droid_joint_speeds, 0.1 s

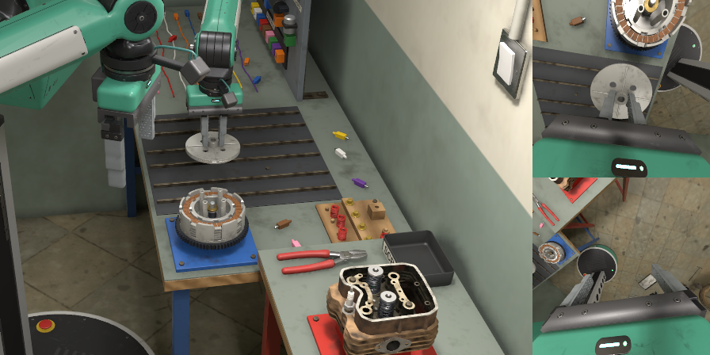R joints 156 82 -132 124 -70 105 -139, 394 -423 503, 0 0 -100, 0 -100 0, 110. L joints 52 53 -86 133 -124 87 13, 353 193 148, 0 0 -100, -92 -38 0, 23. Torso joints 770. Base. Camera 728 -1354 1138, -14 82 -56, 98 20 5

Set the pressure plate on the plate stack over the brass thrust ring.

[0.00, 0.00, 0.00, 0.00, 0.00, 0.00, 0.00, 0.00, 0.30, -0.71, -0.20, -0.28, 0.13, 0.16, 0.43, 0.88, 0.000, 0.000, 0.000, 0.00]
